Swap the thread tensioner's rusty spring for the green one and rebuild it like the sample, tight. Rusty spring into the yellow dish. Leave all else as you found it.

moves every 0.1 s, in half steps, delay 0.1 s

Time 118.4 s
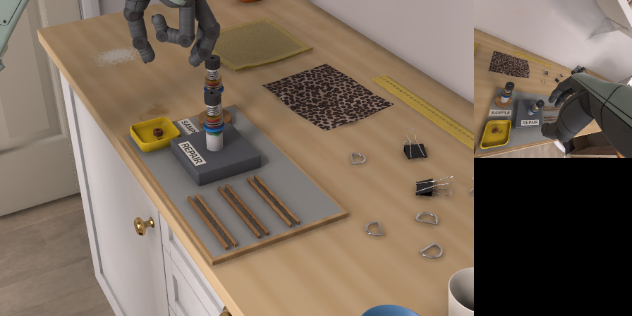C534 R475617493501600500600499497050t520522648i531591650m508591650r487548579e389622468

R493496498501494502500
R497498499501496502500
hold
R498500501500500500500
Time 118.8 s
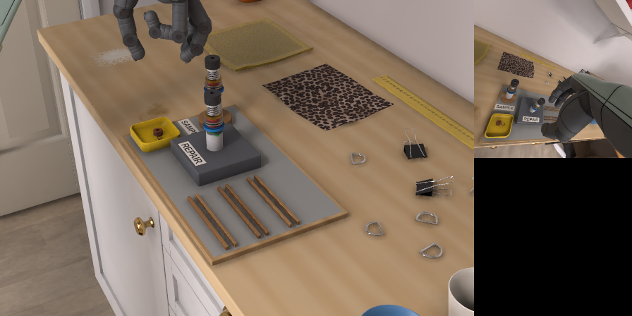C534 R473615492500600500600500504050t520522648i531591650m508591650r487548579e389622468

hold
R500500500
hold
hold
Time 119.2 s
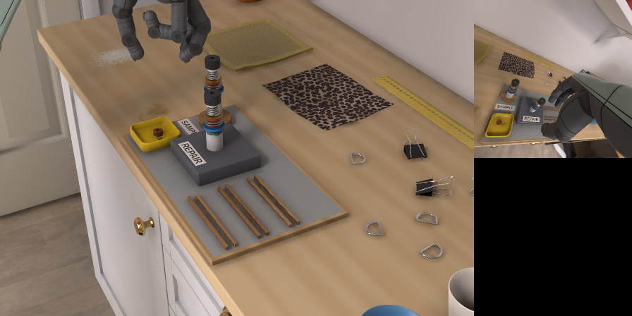C534 R472615492500600500600500504050t520522648i531591650m508591650r487548579e388622468

hold
hold
hold
hold
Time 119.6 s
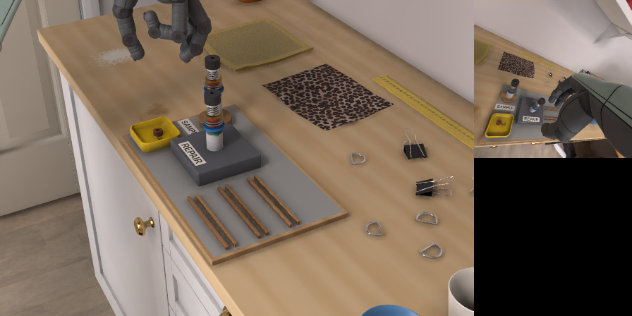C534 R472615492500600500600500504050t520522648i531591650m508591650r487548579e388622468

hold
hold
hold
hold
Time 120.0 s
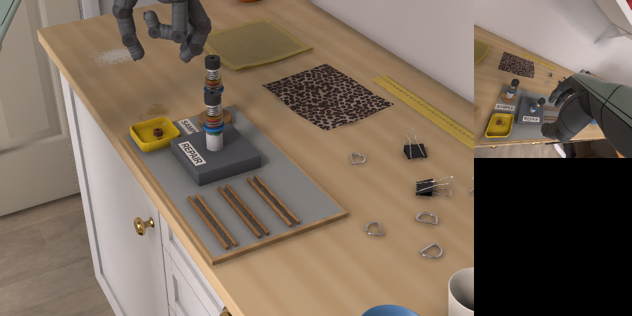C534 R472615492500600500600500504050t520522648i531591650m508591650r487548579e388622468

done
